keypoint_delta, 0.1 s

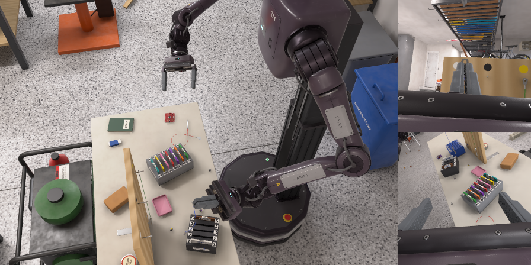R -87 1128 1057, -1 43 -90, -96 25 13, 110. L -8 974 477, -75 -54 -38, -45 0 89, 2. Base. Camera 1398, 0 80 59, 100 1 0

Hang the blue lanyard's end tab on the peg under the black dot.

R500500500500500500500500500 L471520478501490521493490527 B500500500
